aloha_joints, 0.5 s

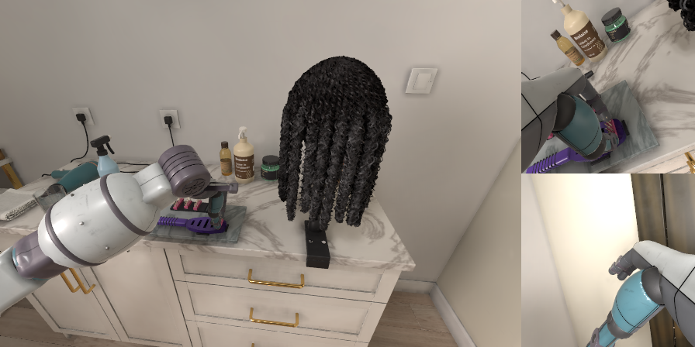R joints 11 82 91 137 54 -109 91, 436 -559 554, 80 -12 -58, 17 -89 43, 119, tips 21 -14 152, 30 130 154, 6 130 155. L joints 88 45 -48 116 40 -91 53, 760 182 52, 1 0 -100, -100 -3 -1, 11, tips 21 -37 152, 23 -82 154, 9 -56 80. Torso joints 306. Base. Head 6 29. Camera 260 9 483, 87 9 -48, 10 -100 0
[1.529, 0.786, -0.836, 2.024, 0.700, -1.582, 0.919, 0.10, 0.021, -0.037, 0.152, 0.023, -0.082, 0.154, 0.009, -0.056, 0.080, 0.193, 1.437, 1.580, 2.392, 0.947, -1.899, 1.591, 1.00, 0.021, -0.014, 0.152, 0.030, 0.130, 0.154, 0.006, 0.130, 0.155, 0.306, 0.000, 0.000, 0.000, 0.098, 0.498]

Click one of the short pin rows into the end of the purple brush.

[1.506, 0.786, -0.844, 2.013, 0.684, -1.558, 0.918, 0.00, 0.026, -0.074, 0.138, 0.030, -0.045, 0.139, 0.009, -0.056, 0.079, 0.189, 1.441, 1.575, 2.390, 0.943, -1.896, 1.596, 1.00, 0.021, -0.014, 0.152, 0.030, 0.130, 0.154, 0.006, 0.130, 0.155, 0.305, 0.000, 0.000, 0.000, 0.097, 0.498]
